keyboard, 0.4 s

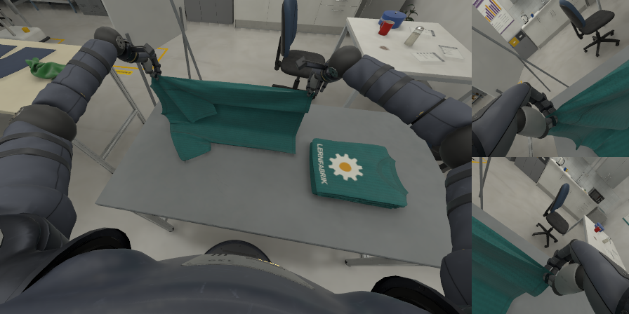R 284 423 568, 1 99 10, 17 -10 98, 1, tips 16 42 123, 20 59 126, 4 57 125, -12 51 122, -27 53 109. L -332 424 674, 2 100 10, -17 10 -98, 1, tips 16 -42 123, 20 -58 125, 4 -58 126, -13 -52 122, -28 -54 109. Base. Head 8 57. Camera 1480, 0 84 54, 100 0 0

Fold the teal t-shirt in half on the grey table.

R> d1 f11 w9 x1 L> d2 f10 w8 x1
